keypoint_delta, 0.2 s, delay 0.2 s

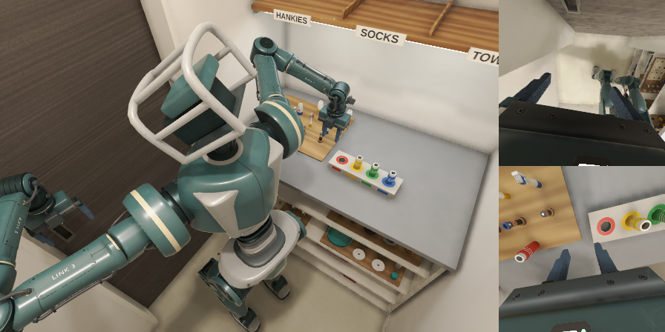R 263 800 812, 0 100 0, 77 0 -64, 46. L -592 692 382, 0 100 0, 72 0 70, 110. Base. Camera 943, -7 76 64, 100 9 0

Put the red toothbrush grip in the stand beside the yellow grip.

R422508559499499500499500500 L500500500500500500500500500 B500500500
